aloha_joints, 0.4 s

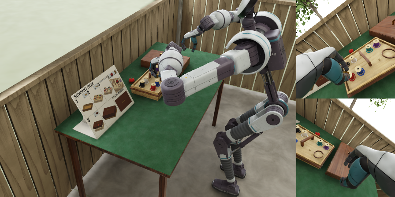R joints 97 65 -74 141 49 -86 75, 559 -198 221, -1 -1 -100, 100 -1 -1, 48, tips 21 24 153, 30 92 154, 6 92 154. L joints 94 61 -76 132 44 -80 72, 620 194 175, 0 0 -100, -100 -1 0, 7, tips 22 -43 153, 30 -73 154, 5 -69 155. Torso joints 451. Base. Camera -145 1679 1158, 40 -71 -58, -87 -50 1
[1.637, 1.070, -1.323, 2.304, 0.760, -1.397, 1.252, 0.06, 0.022, -0.043, 0.153, 0.030, -0.073, 0.154, 0.005, -0.069, 0.155, 1.696, 1.136, -1.288, 2.462, 0.852, -1.500, 1.301, 0.41, 0.021, 0.024, 0.153, 0.030, 0.092, 0.154, 0.006, 0.092, 0.154, 0.451, 0.000, 0.000, 0.000]

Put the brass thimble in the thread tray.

[1.637, 1.071, -1.323, 2.304, 0.761, -1.397, 1.251, 0.00, 0.022, -0.050, 0.151, 0.029, -0.068, 0.153, 0.006, -0.066, 0.153, 1.696, 1.135, -1.288, 2.462, 0.852, -1.501, 1.300, 0.40, 0.021, 0.024, 0.153, 0.030, 0.092, 0.154, 0.006, 0.093, 0.154, 0.451, 0.000, -0.020, -0.001]
